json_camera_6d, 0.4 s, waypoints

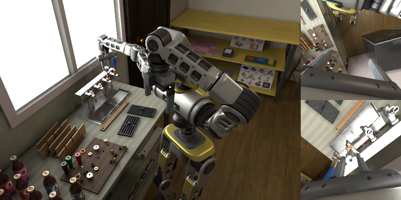R -312 -229 1718, 2 80 59, -83 34 -44, 32. L 26 2 809, 1 81 59, 57 48 -67, 110. Base. Camera 1124, -1 -81 -59
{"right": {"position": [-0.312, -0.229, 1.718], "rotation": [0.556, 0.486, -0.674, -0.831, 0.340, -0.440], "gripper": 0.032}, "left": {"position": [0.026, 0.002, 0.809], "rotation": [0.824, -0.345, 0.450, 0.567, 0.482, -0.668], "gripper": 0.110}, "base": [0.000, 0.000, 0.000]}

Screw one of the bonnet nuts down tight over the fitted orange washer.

{"right": {"position": [-0.312, -0.221, 1.724], "rotation": [0.556, 0.487, -0.674, -0.831, 0.339, -0.441], "gripper": 0.000}, "left": {"position": [0.026, 0.002, 0.809], "rotation": [0.824, -0.345, 0.450, 0.567, 0.482, -0.668], "gripper": 0.110}, "base": [0.000, 0.000, 0.000]}
